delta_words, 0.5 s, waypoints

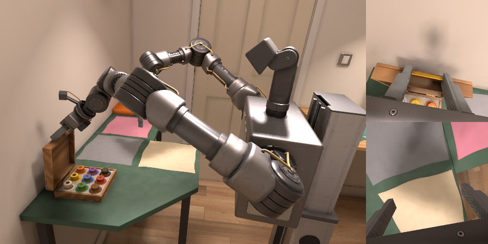R -148 491 1127, 0 100 0, 20 0 98, 110. L -408 426 813, -73 68 5, 7 0 100, 50. Base. Camera 642, 3 40 92, 100 -7 0

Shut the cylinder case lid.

R right 0 L right 60 down 9 near 5 tipleft 1 close 3
